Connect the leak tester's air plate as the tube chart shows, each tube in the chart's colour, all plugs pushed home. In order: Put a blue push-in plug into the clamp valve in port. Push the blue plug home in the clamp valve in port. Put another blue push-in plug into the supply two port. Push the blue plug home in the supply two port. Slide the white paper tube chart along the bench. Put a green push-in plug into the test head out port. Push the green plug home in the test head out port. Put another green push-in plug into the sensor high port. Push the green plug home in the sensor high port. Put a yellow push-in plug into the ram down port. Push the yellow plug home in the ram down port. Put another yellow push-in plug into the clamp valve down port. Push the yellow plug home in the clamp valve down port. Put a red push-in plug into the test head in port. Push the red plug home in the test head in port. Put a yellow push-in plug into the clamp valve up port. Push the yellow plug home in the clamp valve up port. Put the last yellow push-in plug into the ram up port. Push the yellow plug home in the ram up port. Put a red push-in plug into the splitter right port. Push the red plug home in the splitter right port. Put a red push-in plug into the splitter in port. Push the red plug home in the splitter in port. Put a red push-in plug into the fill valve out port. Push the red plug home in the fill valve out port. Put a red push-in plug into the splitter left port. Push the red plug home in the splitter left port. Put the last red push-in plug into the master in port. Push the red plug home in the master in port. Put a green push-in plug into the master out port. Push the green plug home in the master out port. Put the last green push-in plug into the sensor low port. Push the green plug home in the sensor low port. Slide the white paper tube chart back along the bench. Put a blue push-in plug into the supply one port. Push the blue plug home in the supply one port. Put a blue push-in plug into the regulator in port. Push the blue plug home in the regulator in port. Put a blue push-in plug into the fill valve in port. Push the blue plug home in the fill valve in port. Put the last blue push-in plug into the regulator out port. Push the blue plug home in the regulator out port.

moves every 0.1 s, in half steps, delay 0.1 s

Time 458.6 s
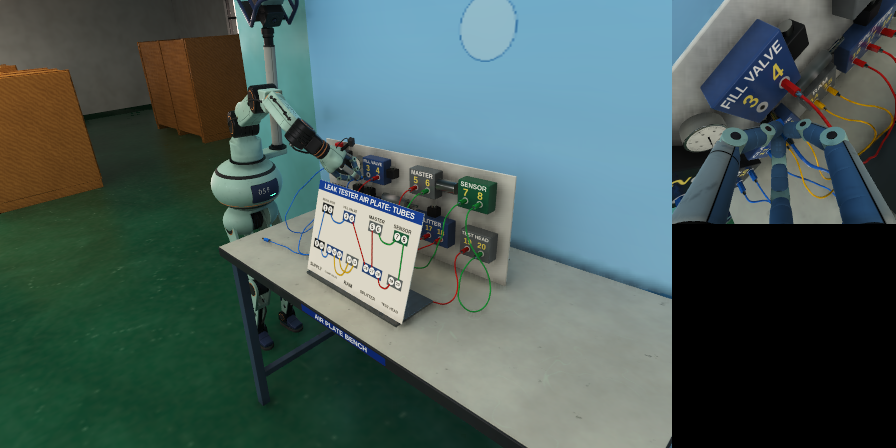C524 R508618609567569528462564433004t500490646i508503643m488499644e426557666

R513500502496478505500
R512500504496480505500
R510500510498488503500
R512500514
R514496515
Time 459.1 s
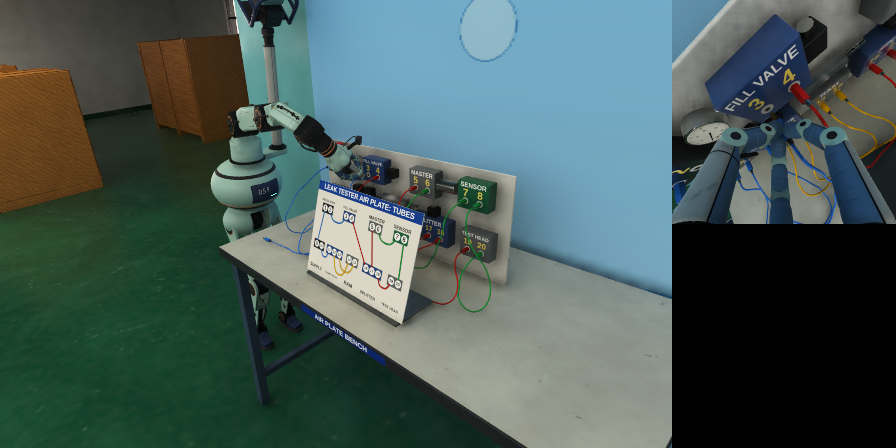C524 R511618610559572536471560426004t500490646i508503643m488499644e430573663

R513500512
R510500510
R510500510
hold
hold
